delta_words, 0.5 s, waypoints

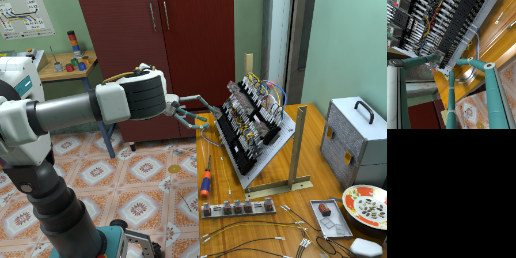R -10 594 906, 80 59 14, -58 81 -9, 44, tips 0 -45 199, 17 10 200, -17 11 200. Base. Camera 672, -6 57 82, 99 11 0

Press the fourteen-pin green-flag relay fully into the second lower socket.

R right 10 down 10 away 1 tipleft 1 close 17t500512503i500500500m500500500 B500500500
